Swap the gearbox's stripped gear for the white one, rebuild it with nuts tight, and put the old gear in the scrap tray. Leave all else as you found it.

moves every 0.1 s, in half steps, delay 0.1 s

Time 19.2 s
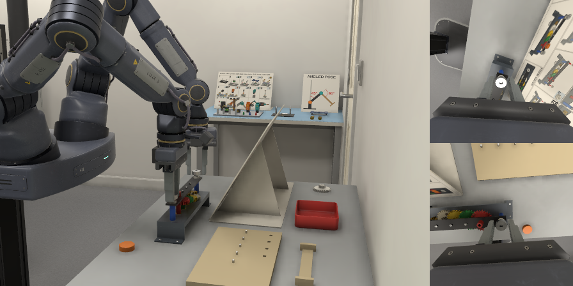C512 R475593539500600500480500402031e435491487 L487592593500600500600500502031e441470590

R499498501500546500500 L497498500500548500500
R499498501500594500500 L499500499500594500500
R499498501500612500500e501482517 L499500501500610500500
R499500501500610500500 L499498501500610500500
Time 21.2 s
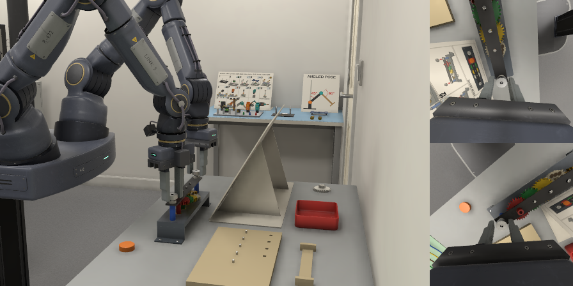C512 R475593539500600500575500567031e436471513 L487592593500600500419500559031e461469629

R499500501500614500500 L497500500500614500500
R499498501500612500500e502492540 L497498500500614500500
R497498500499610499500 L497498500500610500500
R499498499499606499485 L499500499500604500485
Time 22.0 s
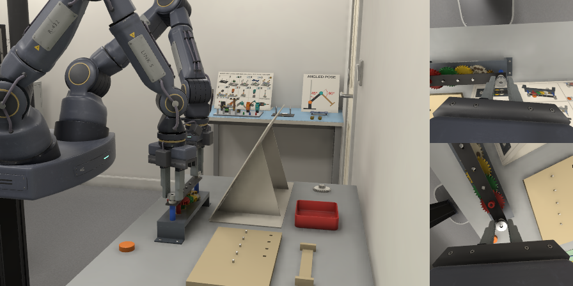C512 R475593539500600500585500448024e436467529 L487593593500600500533500594023e467475641

R499500499500390500500 L499498501500390500500
R499500499500388500500 L499498501500388500500
R499500499500386500500 L499498501500384500500
R499500499500384500500 L499498501500384500500e482482457
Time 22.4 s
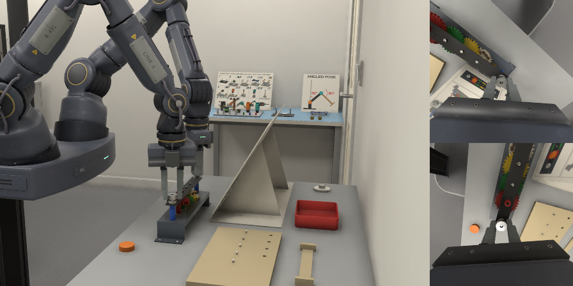C512 R475592539500600500597500523023e436468521 L487592593500600500456500590023e464472636

R499500499500386500500 L499498501500386500500
R499500499501388501500 L499498501503388500500
R500500500501386501500e501524453 L499498501503388500500
R500500500500388500500 L500498500500388500500
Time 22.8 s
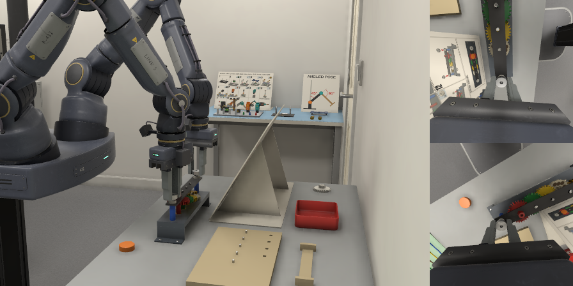C512 R475592539500600500537500593023e436472510 L487592593500600500401500517023e459468625

R500500500500388500500 L500498500500388500500
R500500500500388500500 L500498500500388500500
R500500500500386500500e502524462 L500498500500386500500
R500500500500388500500 L500498500500390500500
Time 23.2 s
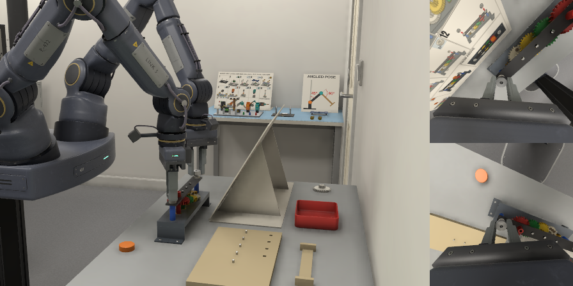C512 R475592539500600500466500594023e436475504 L487592593500600500416500446023e456467619

R499500501500388500500 L500498500500390500500
R499500501500388500500 L500498500500388500500
R499500501501388501500 L500498500500388500500
R499500501501386501500e499530467 L500498500500386500500
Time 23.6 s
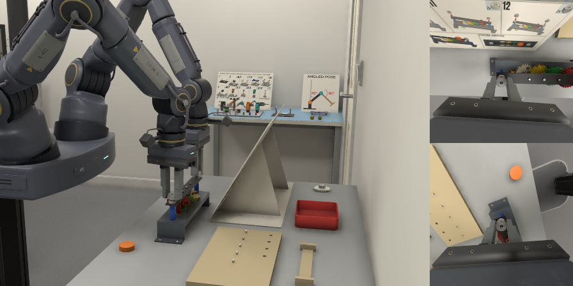C512 R475592538500600499407500537023e436480498 L487592593500600500484500401023e452466611

R499500501501390501500 L500498500500390500500
R497500503501388501500 L500498500500388500500
R497500503500388500500 L500498500501388499500
R497500503500386500500 L500498500501388499500
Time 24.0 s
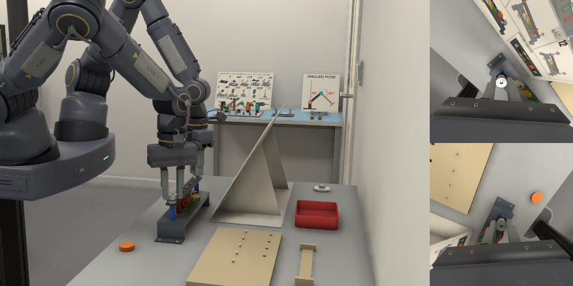C512 R475592538500600500414500448023e435486491 L487592593500600500569500428023e446467600

R497500503501384501500e501530474 L499498501500386500500
R497500503501392501510 L500498500500394500510e476518449
R496500502501422501508 L500498500500424500508
R496500502500456500500 L500498500500456500500
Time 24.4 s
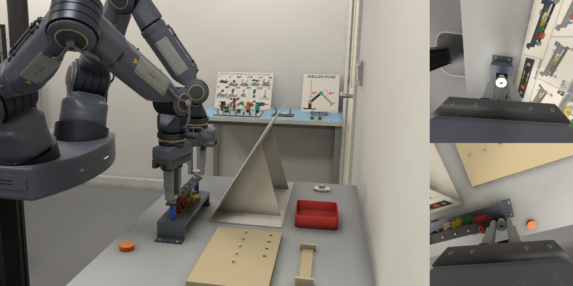C512 R475592539500600500468500405023e435490487 L487592593500600500599500489023e442469592

R496500502500482500500 L499498501500482500500
R499498501
hold
hold
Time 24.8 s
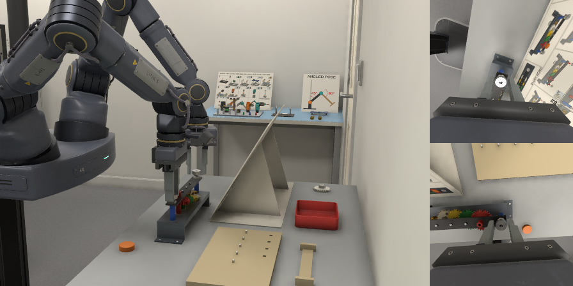C512 R475592539500600500480500402031e435491486 L487592593500600500600500502031e441470589

hold
hold
R499500501500546500500 L499500501500546500500
R499500501500594500500 L499500501500594500500
R500498503500614500500e503480518 L499498501500614500500
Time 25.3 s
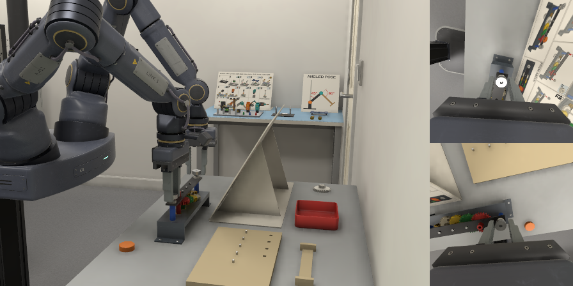C512 R475593539500600500449500414031e435489488 L487592593500600500595500469031e443469593

R499498501499614499500 L499498501500614500500
R499498501499612499500 L499498501500610500500
R499498501500612500500e501482520 L499498501500612500500
R499498501500612500500 L499498501500612500500
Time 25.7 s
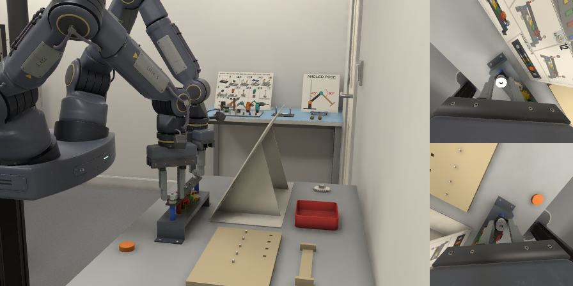C512 R475592539500600500404500471031e435485492 L487592593500600500549500413031e447467600

R499498501500612500500 L499500501500610500500
R499498501500610500500 L499500501500610500500
R497498500500612500500 L499498501500612500500
R497498500500612500500e502482525 L497498500499610501500
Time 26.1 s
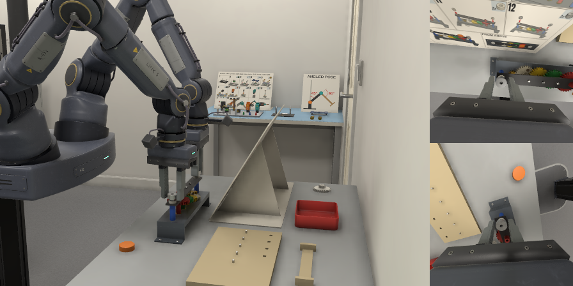C512 R475592539500600500414500550031e435480497 L487592593500600500469500405031e451466610

R499498501500614500500 L497498500499612501500
R499500501500614500500 L499500501500614500500
R499498501500614500500 L499500501500614500500
R497498500500614500500e502484531 L499498501500614500500
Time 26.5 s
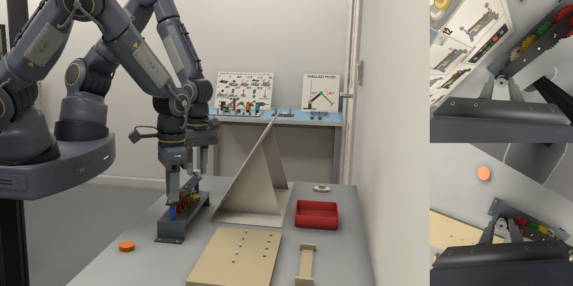C512 R475593539500600500480500598031e436476503 L487592593500600500408500460031e456466619

R499498501500612500500 L499498501499612499500
R499498501500612500500 L497498500500610500500e518510532
R499498501500612500500 L497500500500610500500
R497498500500610500500 L499500501500610500500
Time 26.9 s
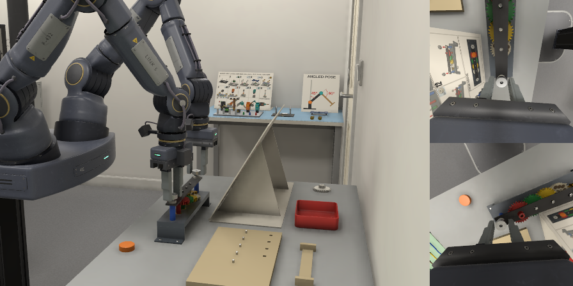C512 R475592539500600500559500581031e436472511 L487592593500600500409500540031e460468627

R497500500500614500500e502488537 L499500501500614500500
R497498500500614500500 L499498501500614500500
R497498500500612500500 L497498500500612500500
R499498501499612499500 L497500500500612500500
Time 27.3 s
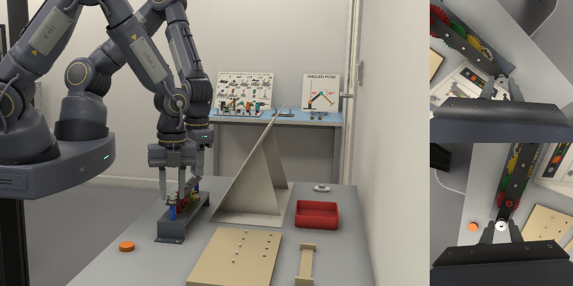C512 R475592539500600501600500509031e436469519 L487592593500600501470499595031e464471635

R499500501499604499486e502494540 L497500500500604500486
R499500499500576500500 L499498501500578500500
R499498499500534500500 L499498499500534500500
R499498499500472500500 L499498499499472499500
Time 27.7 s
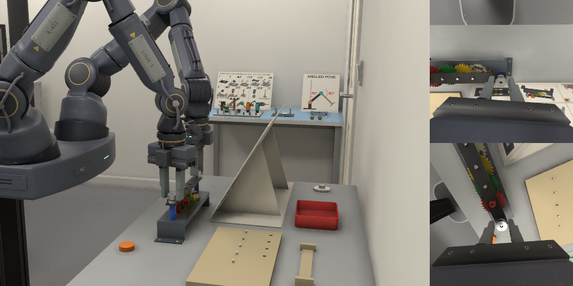C512 R475592539500600500584500446031e436467527 L487592593500600501534499594031e467475641

R497498500500418500500 L497498500499416499500
R497498500500392500500 L497498500500390500500
R497498500500386500500 L497498500500386500500
R499500501500386500500e503518452 L497498500500388500494e483482461
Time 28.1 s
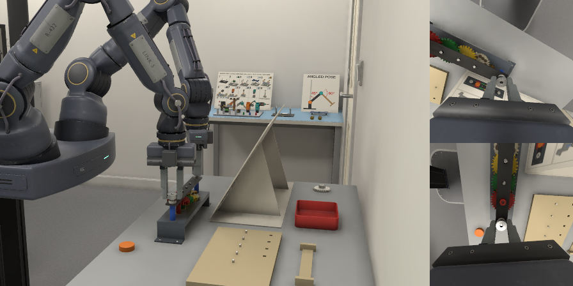C512 R475592539500600500599500514023e436468521 L487592593500600500465500594023e464472636

R499500501501388501500 L497498500500388500500
R499500501501388501494 L497498500500386500500
R499500501500388500500 L499498499500386500500
R499500501500388500500 L499498499500388500500
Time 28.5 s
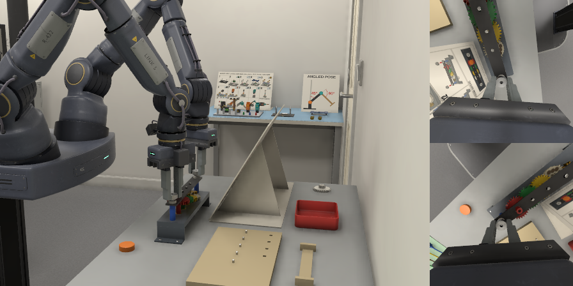C512 R475592539500600500564500577023e436471513 L487592593500600500411500546023e461469630

R499500501500388500500 L499498499500390500500
R499500501500388500500e502524459 L499498499500388500500
R499500501501388501500 L499498499500388500500
R499500501501388501500 L500498500500390500500
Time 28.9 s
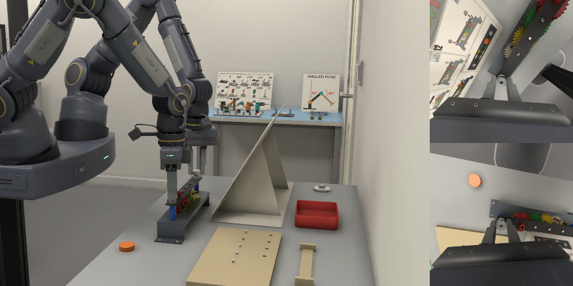C512 R475592539500600500487500599023e435474505 L487592593500600500406500465023e457467622

R499500501500386500500 L500498500500386500500e479496455
R499500501500390500500 L500498500500388500500
R499500501500386500500 L500498500500386500500
R499500501500386500500 L500498500500388500500
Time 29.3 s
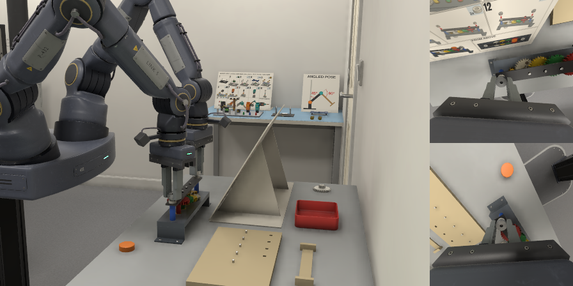C512 R475592539500600500417500556023e435479499 L487592593499600500463500407022e453466613

R499500501501388501500e501528469 L500498500501390499500
R499500501501388501500 L500498500501388499500
R499500501500388500500 L500498500501388499500
R499500501500390500500 L500498500500390500500
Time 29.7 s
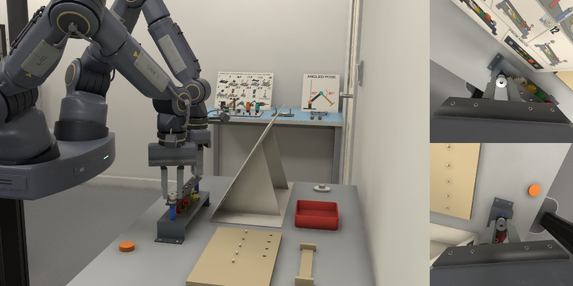C512 R475592539500600500403500476023e435484493 L487592593500600500544500410022e448466604

R499500501501386501500e498528475 L500498500500388500500
R499500501501386501500 L500498500501386499500
R499500501500394500510 L500498500501392499510
R499500501500422500509 L500498500500422500508
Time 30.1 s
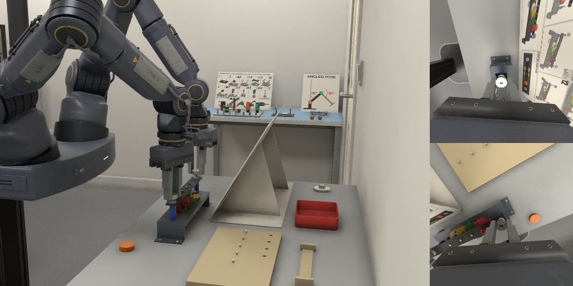C512 R475592539500600500452500412023e435489488 L487592593500600500596500472022e443468595

R499500501500454500500e501516487 L499498501500456500500
R499500501500480500500 L499498501500482500500
hold
hold
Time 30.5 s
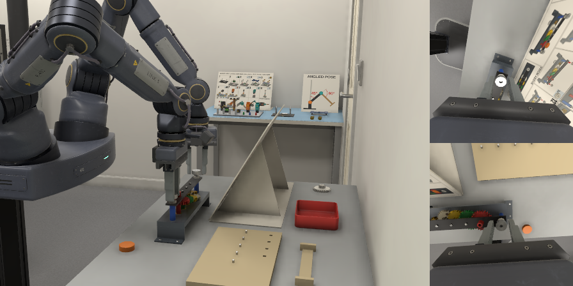C512 R475592539500600500480500402032e435492486 L487592593500600500600500502030e441470590

hold
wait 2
R497498500500546500500 L499500501500546500500
R497498500500594500500 L497500503500594500500
R499498501500614500500 L497498503499614499500
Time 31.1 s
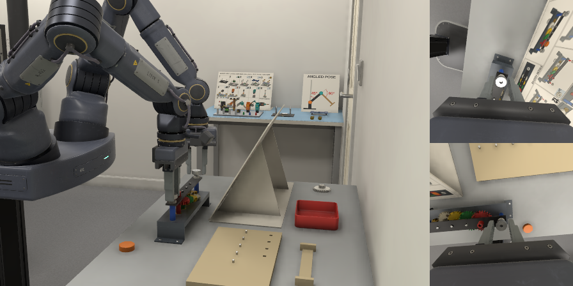C512 R475592539500600500468500405032e435491487 L487592593500600500599500489030e442469591

R500498503499614499500e503480518 L499498501499614499500
R499498501499614499500 L500498500500612500500
R497498500500610500500 L500498500500610500500
R499498501500614500500 L499498501500614500500
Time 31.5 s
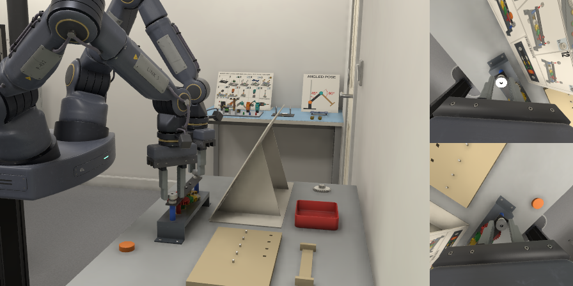C512 R475592539500600500405500470032e435485492 L487592593500600500550500414030e448466604

R499498501500614500500 L497498503500612500500
R499498501500610500500e501482523 L499500501500610500500
R499498501500610500500 L497500500500610500500
R499500501500614500500 L497498500500612500500
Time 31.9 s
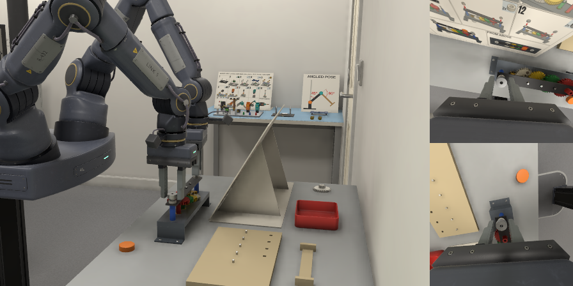C512 R475592539500600500413500550032e435480497 L487592593500600500469500405030e453466613

R499498501499614499500 L499498501500612500500e518504534
R497498500500612500500 L499500501500612500500
R497498500500610500500e503484527 L497500500500610500500
R499498501500610500500 L499498501500610500500
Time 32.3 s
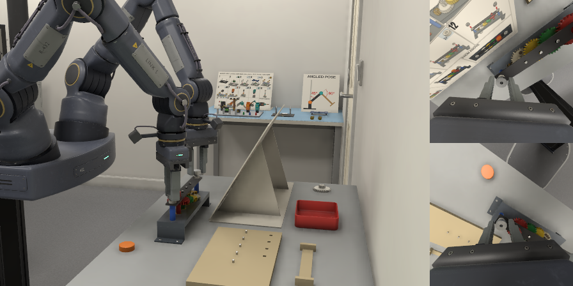C512 R475592539500600500480500598032e435475504 L487592593500600500409500459030e456467621

R499498501500612500500 L499498501500612500500
R499498501500614500500 L499498501500612500500
R497498500500614500500 L497498500500612500500
R497500500500612500500e501488535 L497500500500612500500
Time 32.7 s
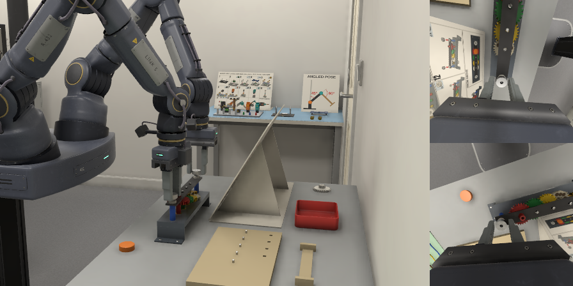C512 R475592539500600500550500587032e435472510 L487592593500600500405500530030e460468627

R497500500500610500500 L499500501500610500500
R500498500500614500500 L499500501500614500500
R500498500500610500500 L497498500499612501500
R497498500499610501500e502492540 L497498500499610501500
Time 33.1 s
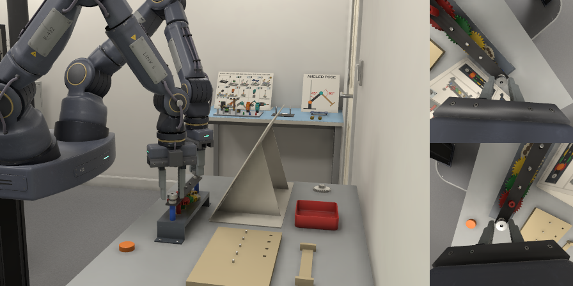C512 R475592539500600501598500520032e435469519 L487592593500600501459500591030e463471635

R497498500497614500500 L500500500500612500500
R499498501499612499500 L499500499499612499500
R497500500500604500485 L497498500499604499486
R497500500500578500500 L497498500500578500500
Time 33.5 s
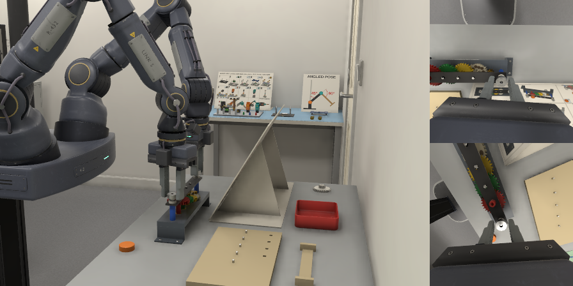C512 R475592539500600500581500442032e435466528 L487592593500600500539500592030e467476642

R499498501499534499500 L497500500500536500500
R497498500500472500500 L499500499500474500500
R499498499500416500500 L499498501500416500500
R497500500501392501500 L499498501500392500500e485478465
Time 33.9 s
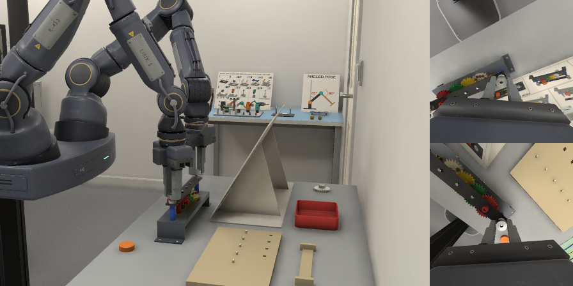C512 R475592539500600500564500423023e435466532 L487592593500600500562500579023e468477644

R497500500501386501500 L499498501500386500500
R499500499501390501500 L499498501500388500500
R499500499501386501500 L497498500500386500500
R499500499500390500500 L497498500500388500500
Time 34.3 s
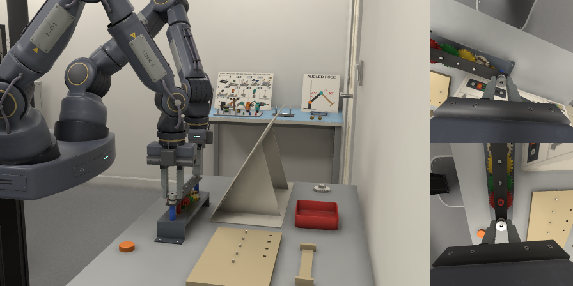C512 R475592539500600500600500494023e435467523 L487592593500600500484500599023e464472637

R499500499500386500500 L497498500501386501500
R499500499501390501500 L497498500501390501500
R499500499501388501500 L497498500500388500500
R500500500500388500500e502520456 L497498500500390500500
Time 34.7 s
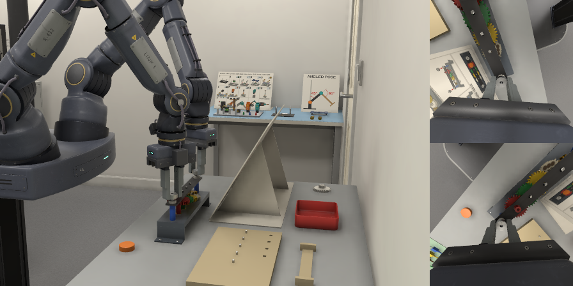C512 R475592539500600500564500577023e435471513 L487592593500600500411500546023e460468628

R500500500500388500500 L499498499501388501500
R500500500500386500500 L499498499501386501500
R500500500500388500500 L499498499500388500500
R500500500500386500500 L500498500500388500500
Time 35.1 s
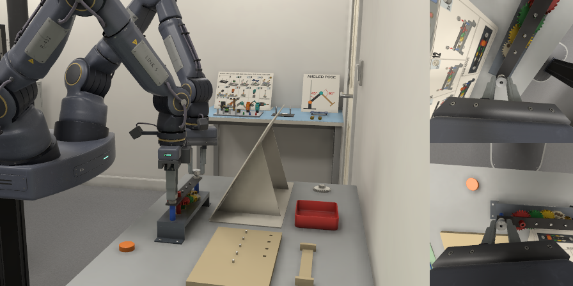C512 R475592539500600500485500599023e435475505 L487592593500600500406500465023e456466620

R499500501500388500500 L500498500500388500500
R499500501501386501500e501526463 L500498500500386500500
R499500501501388501500 L500498500500388500500e477498453
R499500501501386501500 L500498500500388500500
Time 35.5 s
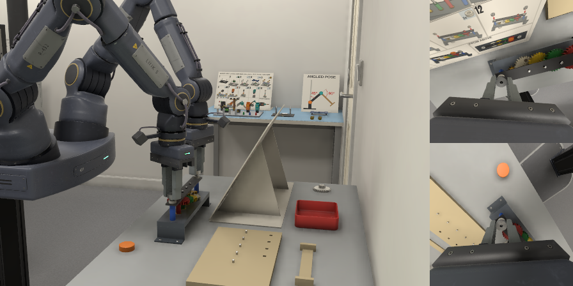C512 R475592539500600500417500556023e435480498 L487592593499600500463500407023e452466611

R499500501501388499500 L500498500501388499500
R499500501500390500500 L500498500501390499500
R499500501501388501500e501528472 L500498500500388500500
R499500501501388501500 L500498500500388500500
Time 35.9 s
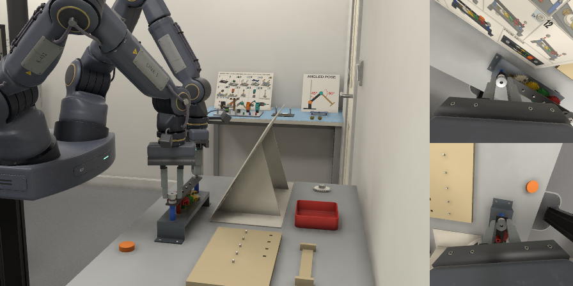C512 R475592539500600500403500475023e435484492 L487592593500600500545500411023e447466602

R499500501500390500500 L500498500501390499500
R499498501500386500500e500526476 L499498501501388499500
R497498500500392500510 L499498501500394500510
R497500500500422500508 L499498501500422500508
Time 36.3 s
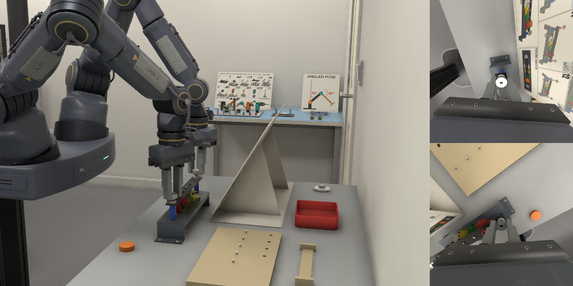C512 R475592539500600500444500417023e435488488 L487592593500600500593500463023e443468595

R497500500500456500500 L499498501501456499500
R497500500500482500500 L499498501501482499500
hold
hold
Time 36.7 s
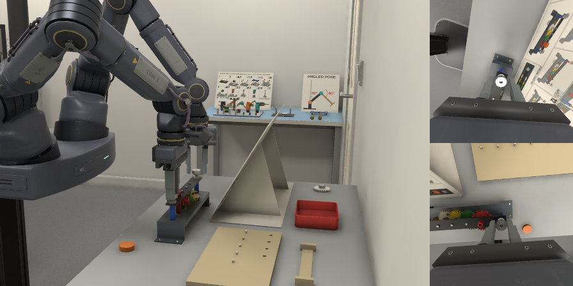C512 R475592538500600500480500402031e435490487 L487592593500600500600500502031e441470590

hold
hold
hold
R499498501500546500500 L499500501500546500500
R497498503500594500500e501486514 L499500501500594500500
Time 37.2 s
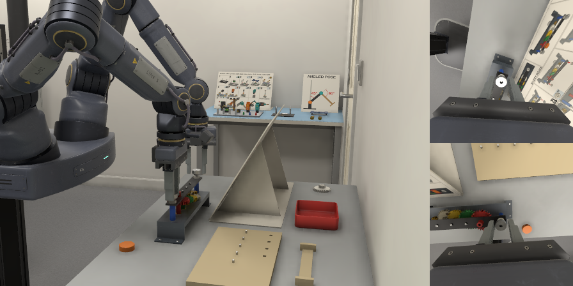C512 R475592538500600500468500405031e435490487 L487592593500600500599500489031e441469591

R499498504500612500500 L500498503500612500500
R499498501500614500500 L499498501500614500500
R499498501500614500500 L499498501500612500500
R499498501500614500500e503480521 L499498501499614501500
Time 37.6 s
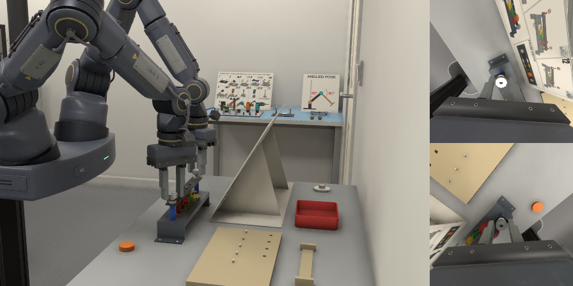C512 R475592539500600500408500461031e435485492 L487592593500600500558500419031e446466601

R499498501499612501500 L499498501500612500500
R499498501499612501500 L499498501500610500500
R497498500499610499500 L497500500500610500500
R497500500499614499500e502480525 L499500501500614500500
